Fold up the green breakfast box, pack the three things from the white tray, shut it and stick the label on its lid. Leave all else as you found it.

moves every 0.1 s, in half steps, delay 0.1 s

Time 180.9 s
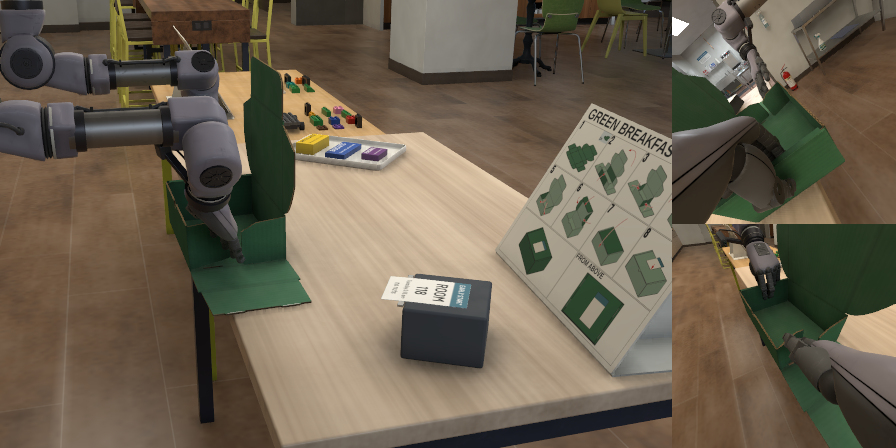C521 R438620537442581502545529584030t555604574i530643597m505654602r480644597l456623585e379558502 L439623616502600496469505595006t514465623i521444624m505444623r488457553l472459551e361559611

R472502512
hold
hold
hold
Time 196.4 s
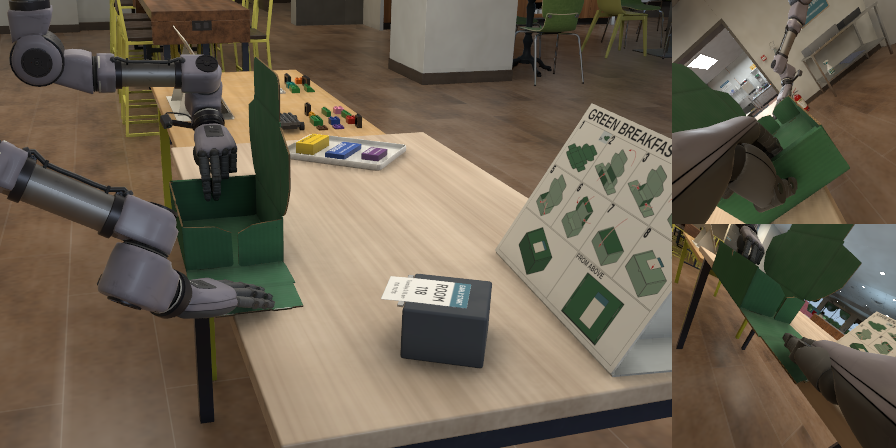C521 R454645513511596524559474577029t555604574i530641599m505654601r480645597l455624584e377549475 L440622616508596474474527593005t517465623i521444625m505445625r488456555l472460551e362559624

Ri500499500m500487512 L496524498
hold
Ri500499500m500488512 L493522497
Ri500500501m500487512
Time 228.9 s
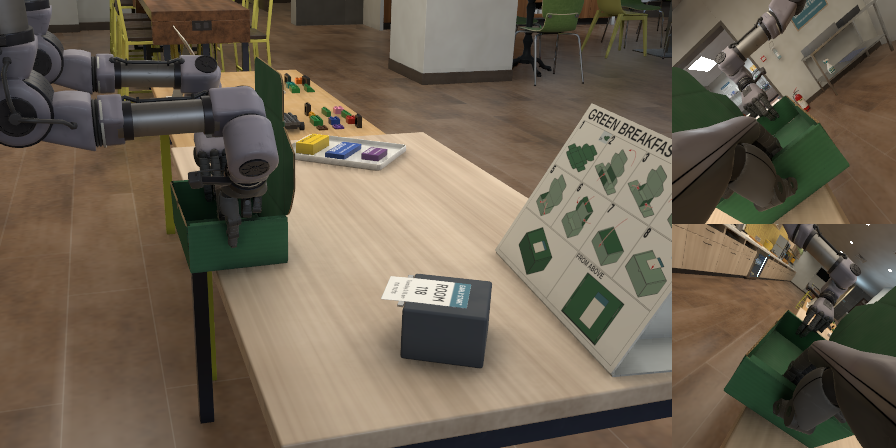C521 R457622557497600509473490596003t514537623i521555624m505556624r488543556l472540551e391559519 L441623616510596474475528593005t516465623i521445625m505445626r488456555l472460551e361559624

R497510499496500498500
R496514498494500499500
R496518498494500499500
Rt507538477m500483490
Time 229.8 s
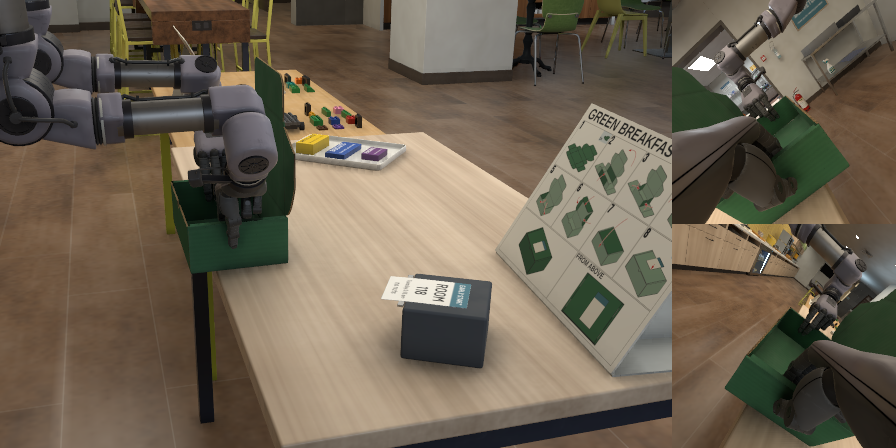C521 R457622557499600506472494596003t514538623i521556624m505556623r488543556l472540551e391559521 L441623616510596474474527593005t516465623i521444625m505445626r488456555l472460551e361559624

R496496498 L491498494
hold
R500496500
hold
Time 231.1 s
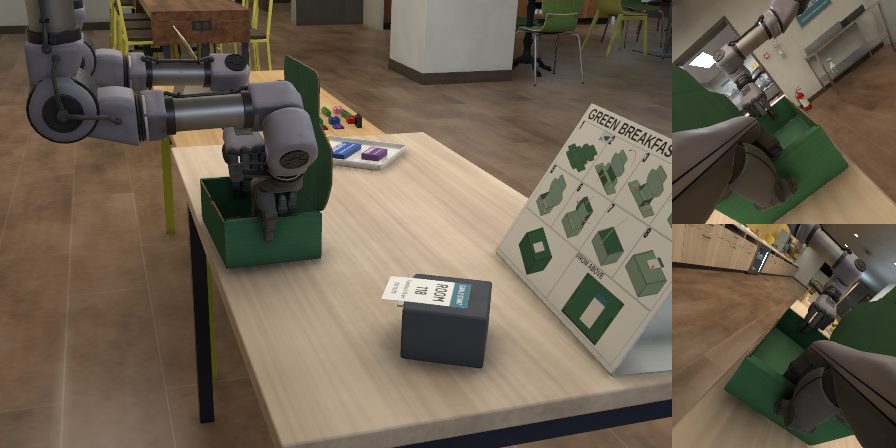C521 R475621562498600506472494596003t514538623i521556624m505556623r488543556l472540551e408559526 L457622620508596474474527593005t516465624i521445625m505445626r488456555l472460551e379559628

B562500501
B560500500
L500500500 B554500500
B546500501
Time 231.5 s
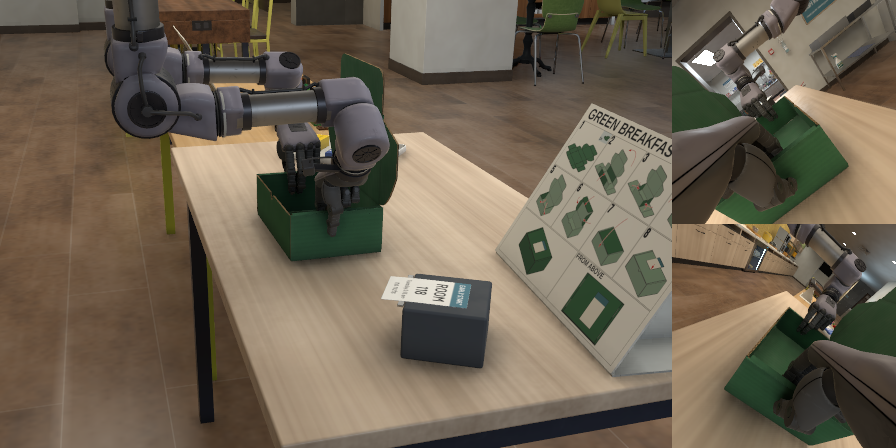C521 R501621570498600506472494596003t514538623i521556624m505556623r488543556l472540551e434559533 L483622628508596474473527592005t516465624i521445625m505445626r488456555l472460551e405559636

B537500501
B524500500
B512500500
hold
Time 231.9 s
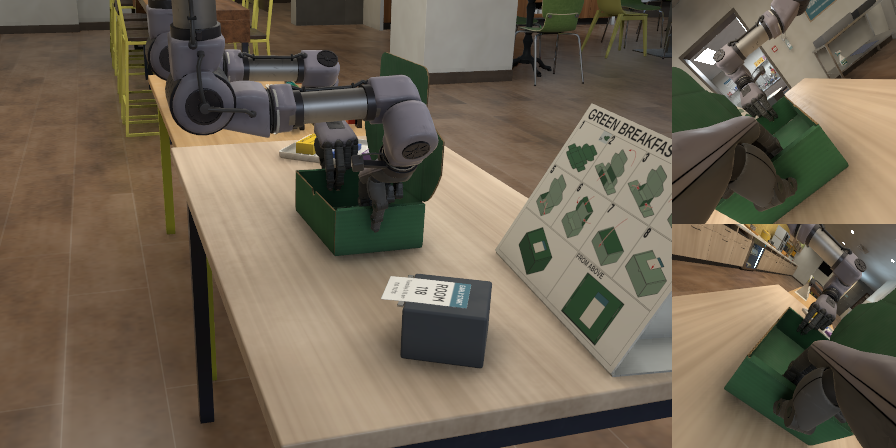C521 R517621574498600506472494596003t514538623i521556624m505556623r488543556l472540551e451559538 L500622633508596474473527592005t516465624i521445625m505445626r488456555l472460551e421559640

hold
hold
hold
hold
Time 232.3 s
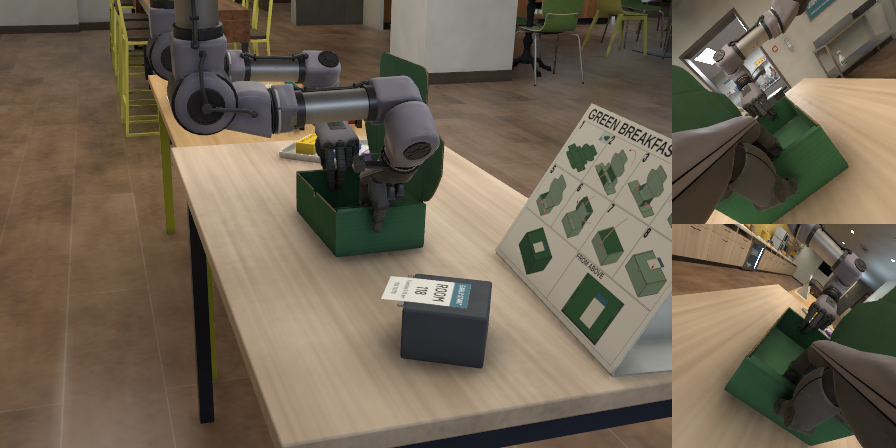C521 R517621574498600506472494596003t514538623i521556624m505556623r488543556l472540551e451559538 L499622633508596474473527592005t516465624i521445625m505445626r488456555l472460551e421559640

Lt501488496
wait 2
Rt505526488i499487495m500488494 Lt501492498i500504499m500504498
Rt501507498i500497499m500497499 L500500500t500498500i500501500m500501500
Rt500499500i500501500m500501500 Lt500501500i500499500m500499500
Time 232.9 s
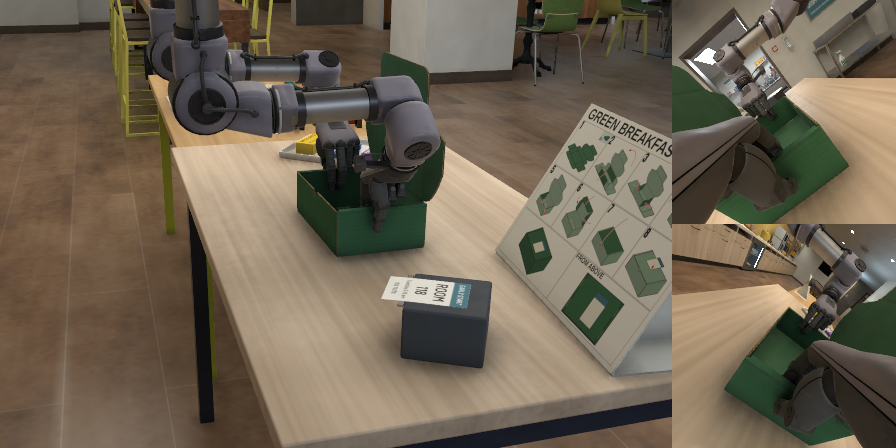C521 R517621574498600506472494596004t514537623i521556624m505556624r488543556l472540551e451559538 L500622633508596474473527592006t516465624i521444625m505445626r488456555l472460551e422559641

hold
Ri500501500 Lt500501499i500499499m500499499
Rt500500499i500501500m500501500 Lt500501500i500499500
Rt500498500i500504500m500504500 Lt500503500i500496500m500496500
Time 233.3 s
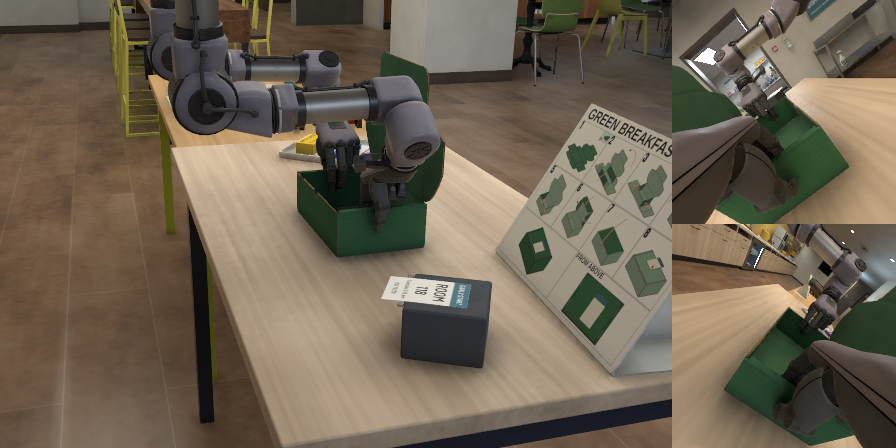C521 R517621575498600506472494596008t514535623i521558625m505558624r488543556l472540551e451559538 L500622633508596474473527592009t516467624i521443625m505443626r488456555l472460551e422559641

Rt501492500i501509500m500509500r500499504l500499503 Lt499508500i501492500m500491500r500502504l500501503
Rt501488501i501512501m500512501r500498506l500499504 Lt499511500i501489500m500487500r500501505l500501504
Rr500498507l500499504 Li501490501m500489500r500501505l500501505
Rr500499505l500499505 Lt500504501m500494500r500501505l500501504
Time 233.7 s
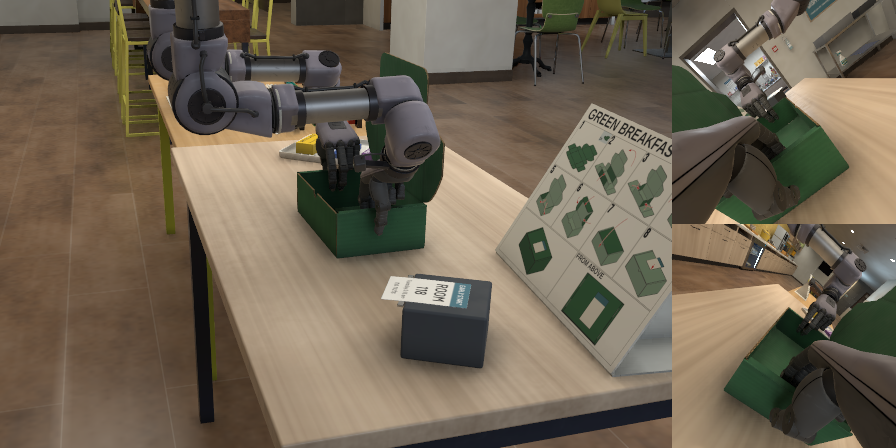C521 R517621575498600506472494596028t515526624i522568625m505569625r489541561l473539554e451559538 L500622633508596474473527592029t515476624i522433625m505432625r488458559l473461554e422559641

Rr500499504 Li500497500r500501505l500501504
Ri500501500l500499503 Lt500499501r500500502
R500502500l500499502 Lt500499500r500500503
Lr500501503
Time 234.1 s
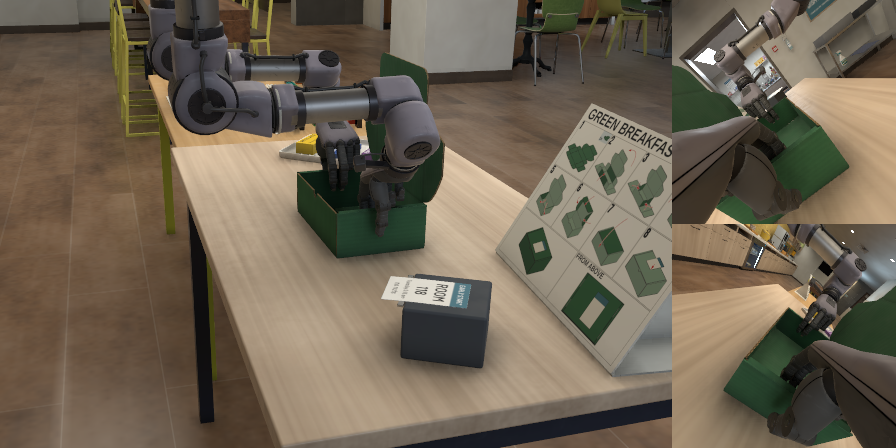C521 R517621575498600506472494596034t515522624i523571625m505571625r489540566l473538558e451559538 L500622633508596474473527592034t515478625i523429625m505429625r489459563l473462559e421559641

hold
R502496499 L500496500501500502500r500501503
R502478499500498500500 L502478499504498502500r500501503
R503458498t500497501i500503500m500503501 L503458498508498502500t500502500i500498500m500498500
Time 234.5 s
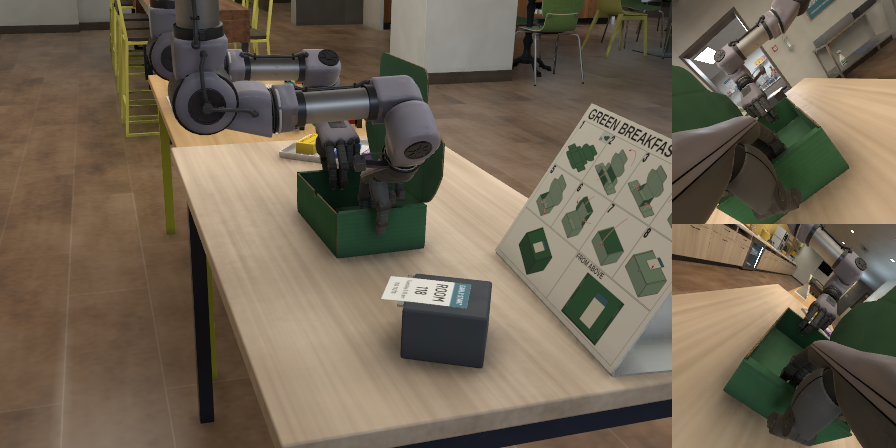C521 R518620575498600506472494596034t515522624i523571625m505571625r489540566l473537559e451559538 L500621633508596475473527593034t515478624i523428625m505429625r489460567l473462559e421559641

R501446494503502501500t500494501i501507500m500507501 L498444501509496503500t500506500i501494500m500494500r500500499
R499438488507506503500t500491500i501509500m500510500 L492436503508490504500t500509500i501491500m500491500
R493428478515512504500t501489500i501510500m500511500 L483426507508484504500t500511500i501490500m500490500
R491428475518516505500i501507500 L479424509507484503500t500509500i501492500m500492500
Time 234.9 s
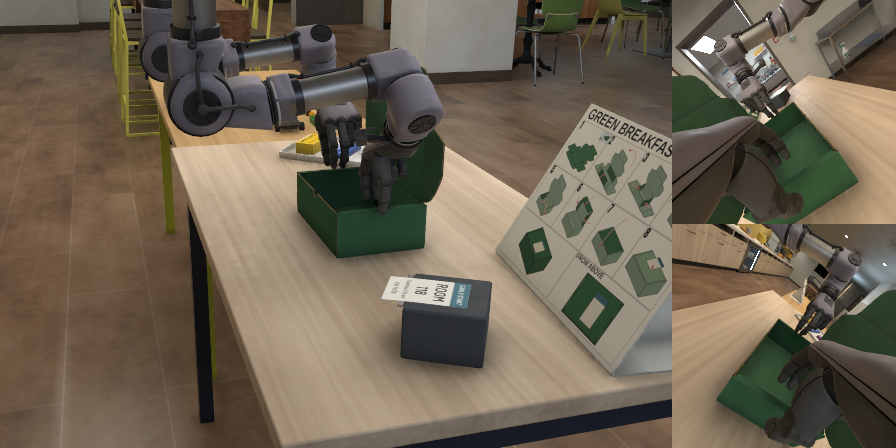C521 R518608573498599510475490596050t515515625i523579625m505580625r489540566l473537559e450559536 L499608634507598481467520592048t515485625i523421625m505421626r489460566l473462559e418559637

R492460484512510504500t500495500m500504500 L486458504
Ri500502500 L498488504500498500500
hold
R500500500
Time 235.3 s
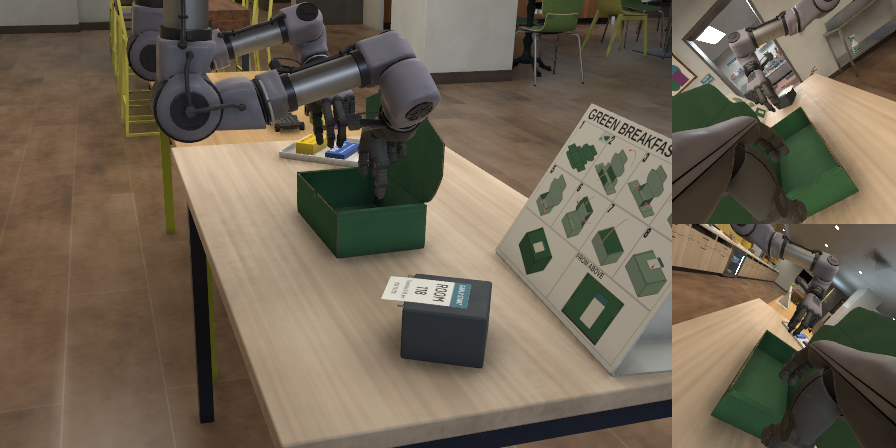C521 R517600571497598517481482597062t515508625i524585625m505585626r489540566l473537559e447559525 L497600635507598484461517591061t515492625i524415625m505415625r489460566l473462559e412559637

L499502498
hold
R501500502
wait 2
L487502516498484501500t500499500i500501500
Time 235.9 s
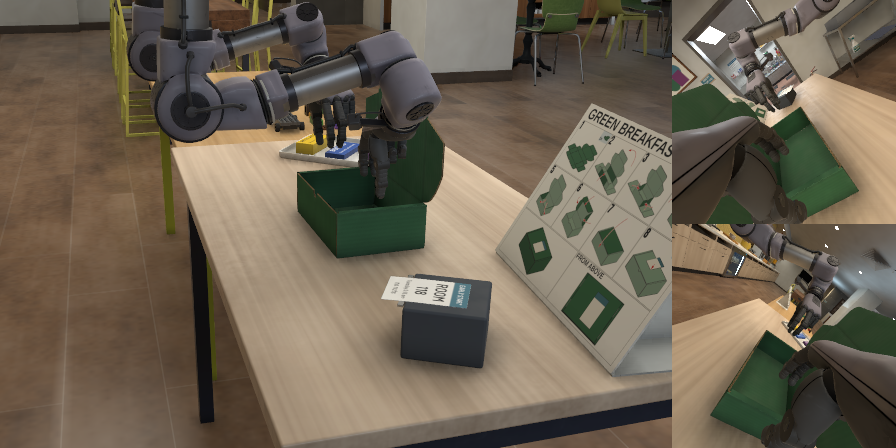C521 R517600571497598517481482597062t515508625i524585626m505585626r489540566l473537559e447559525 L496600635507598484461518591062t515492625i524415625m505415625r489460566l473462559e412559637

L472502533497468502500
L462504540497462502500
L465504538497460502500
L470504534497462502500
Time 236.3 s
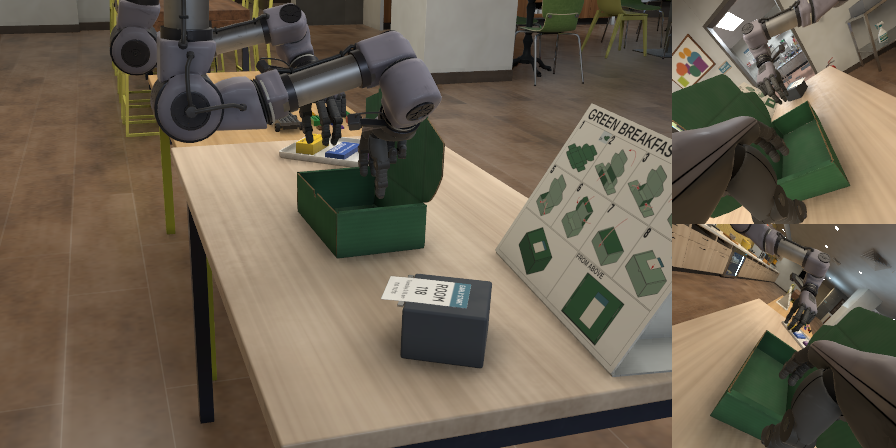C521 R516600571497598517481482597062t515508625i524585626m505585626r489540566l473537559e447559525 L491600641509598484445518581060t515491625i524416625m505415625r489460566l473462559e400556645

L468504538498462501500
L468504538498462501500
L468504538497462502500
L470504537497464502500
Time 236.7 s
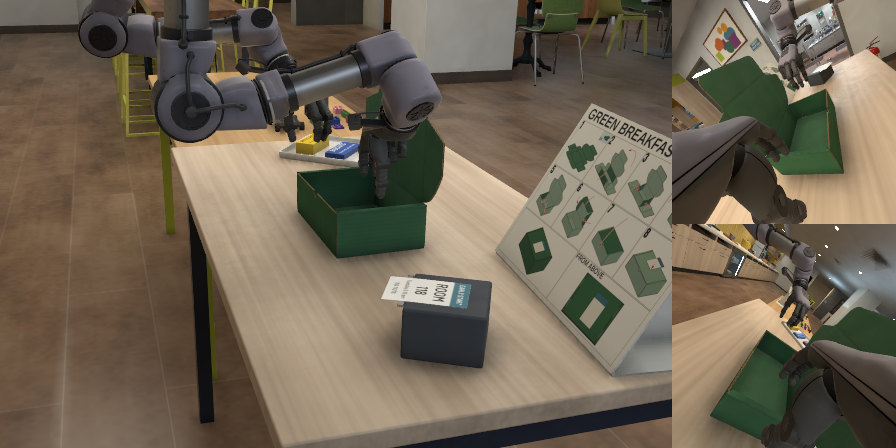C521 R516600571497598517481482597062t515508625i524585626m505585626r489540566l473537559e448559525 L485601649512598485423519561060t515491625i524416625m505415625r489460566l473462559e385548653

L468504538498464501500
L467504537498462501500
L467504537498462501500
L468504538497462502500
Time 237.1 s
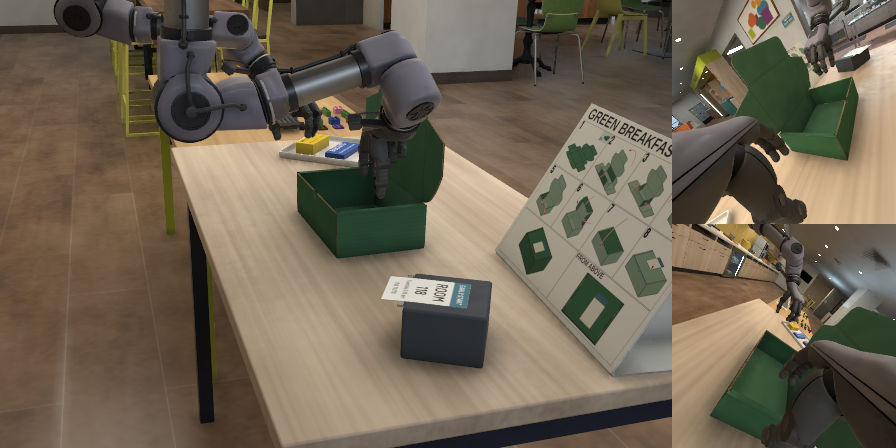C521 R517600571497598517481482597062t515508625i524585626m505585626r489540566l473537559e448559525 L478602658514598486409518536060t515491625i524416625m505415625r489460566l473462559e373539659

L470504537497464502500
L470506537498464501500
L468506538499462503500
L468506538499462503500
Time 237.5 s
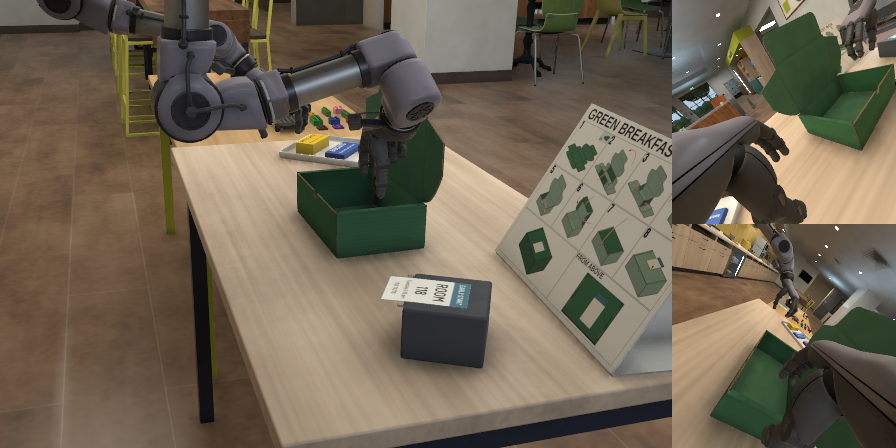C521 R517600571497598517481482597062t515508625i524585626m505585626r489540566l473537559e447559525 L471603666517598487402518509060t515491625i524416625m505415625r489460566l473462559e365531661

L469506540499462503500
L466506539498462504500
L468506538497462502500
L475504531498470501500
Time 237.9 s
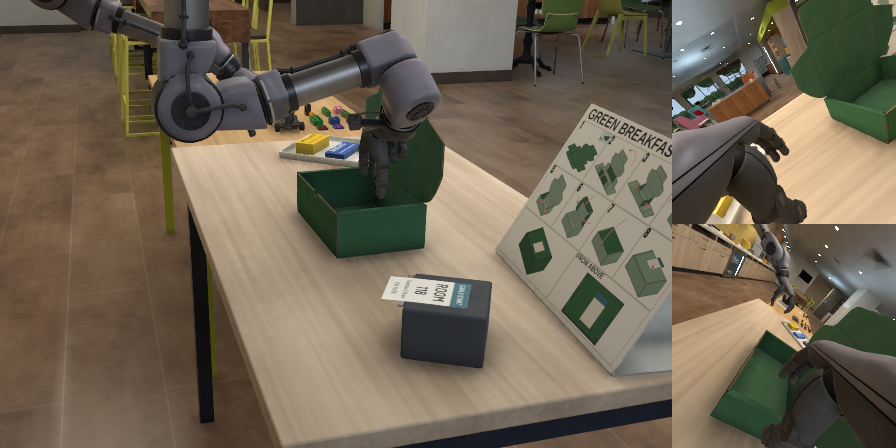C521 R517600571497598517481482597062t515508625i524585626m505585626r489540566l473537559e447559525 L464604675517598490403515480060t515491625i524416625m505415625r489460566l473462559e360527660

L481504522501478502500
L483504521501480502500
L482504519498480501500
L484502520498480501500
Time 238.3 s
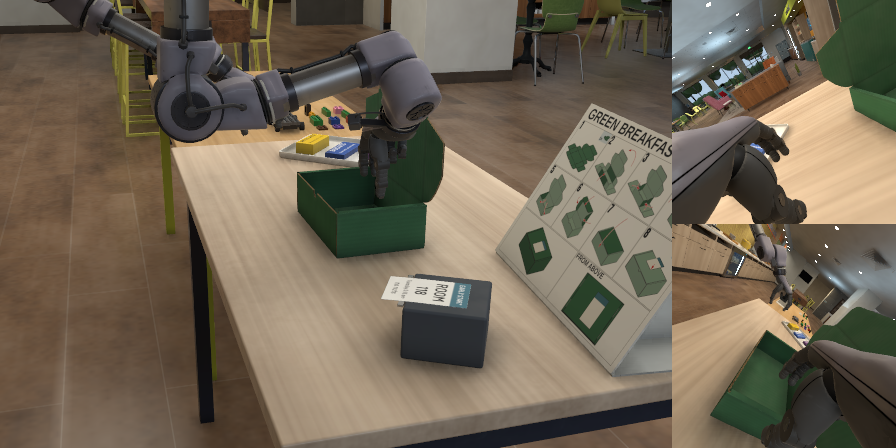C521 R517600571497598517481482597062t515508625i524585626m505585626r489540566l473537559e447559525 L459604681518598493409514462060t515491625i524416625m505415625r489460566l473462559e358524660

L484504520498480501500
L484504520498480501500
L483502521498480501500
L476502528498472501500
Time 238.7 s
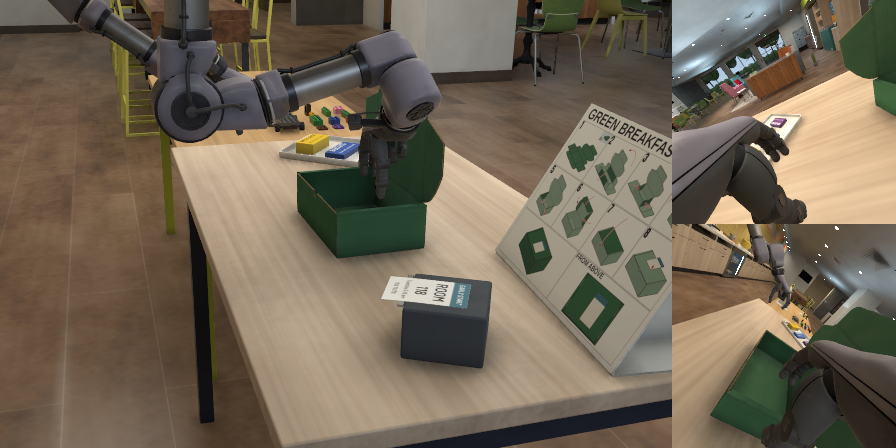C521 R517600571497598517481482597062t515508625i524585626m505585626r489540566l473537559e447559525 L455605685518598494415513448060t515491625i524416625m505415625r489460566l473462559e357521663

L471504536497466502500
L466504539497462502500
L470504537497464502500
L481502522498478501500
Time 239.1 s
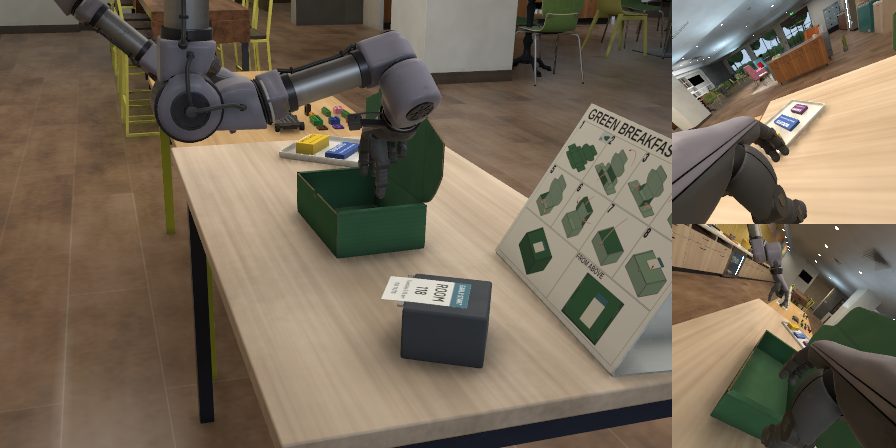C521 R517600571497598517481482597062t515508625i524585626m505585626r489540566l473537559e447559525 L449606693518598497430510429060t515491625i524416625m505415625r489460566l473462559e356517668

hold
hold
hold
L487502516498484501500
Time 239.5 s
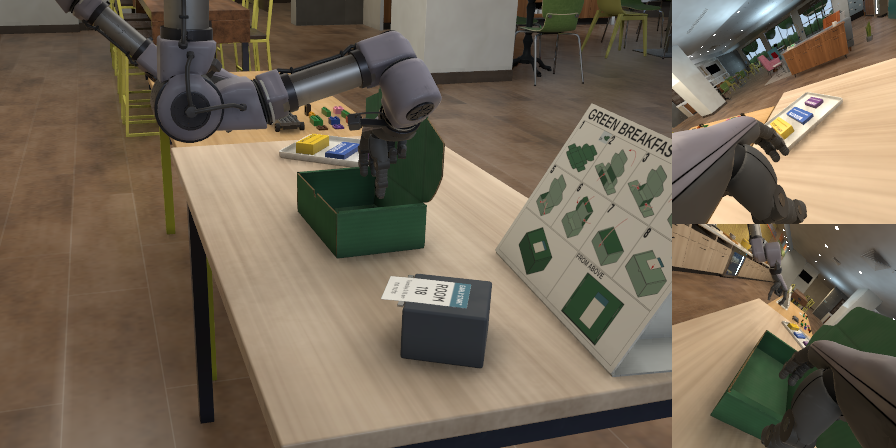C521 R517600571497598517481482597062t515508625i524585626m505585626r489540566l473537559e447559525 L447606696518598498437509423060t515491625i524416625m505415625r489460566l473462559e356516669

L473504535497468502500
L466504542497464502500
L465502541498462501500
L466502539499462503500
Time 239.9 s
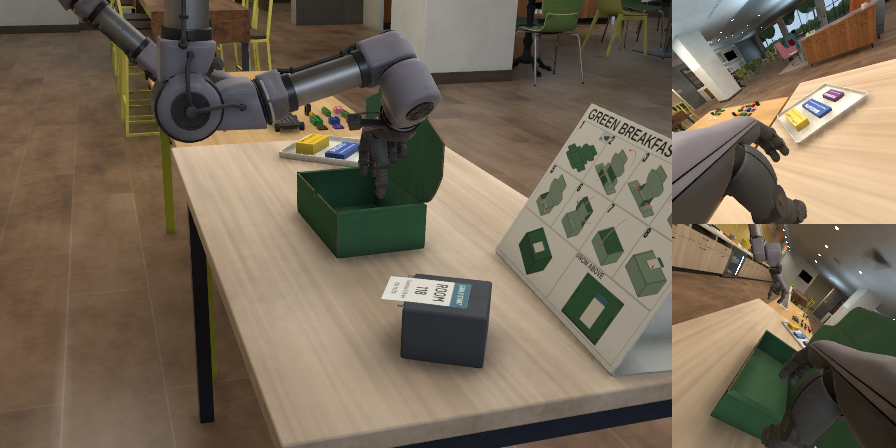C521 R517600571497598517481482597062t515508625i524585626m505585626r489540566l473537559e447559525 L442606702517599499453507412060t515491625i524416625m505415625r489460566l473462559e356514672

L466504539498462504500
L466504539497462502500
L466504539497464502500
L466504539498462504500
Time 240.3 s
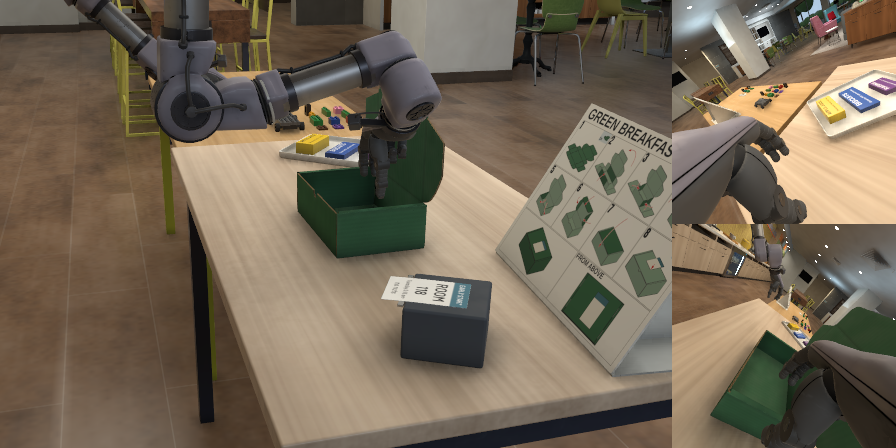C521 R517600571497598517481482597062t515508625i524585626m505585626r489540566l473537559e447559525 L434607711516599501480504402060t515491625i524416625m505415625r489460566l473462559e357512675

L465502541498462504500
L466502539498464504500
L463502542498462504500
L465502541497462502500
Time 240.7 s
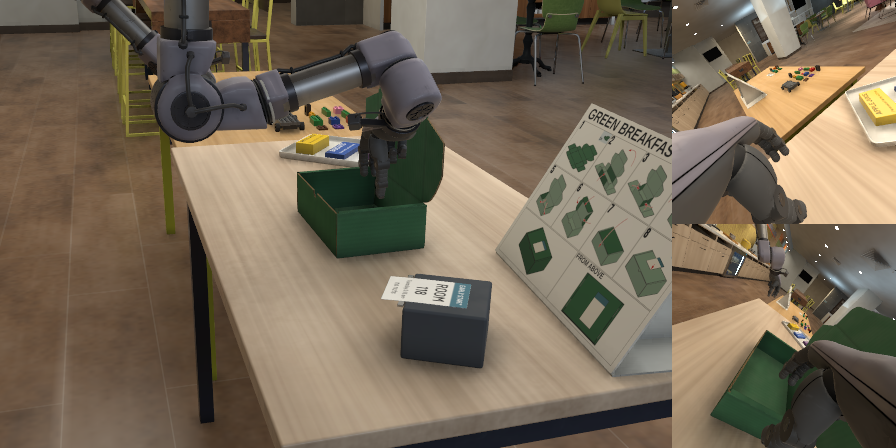C521 R517600571497598517481482597062t515508625i524585626m505585626r489540566l473537559e447559525 L426608720513599503509502400060t515491625i524416625m505415625r489460566l473462559e360510681

L465502541498462504500
L465502541498462504500
L465502541497464502500
L461502543498462504500
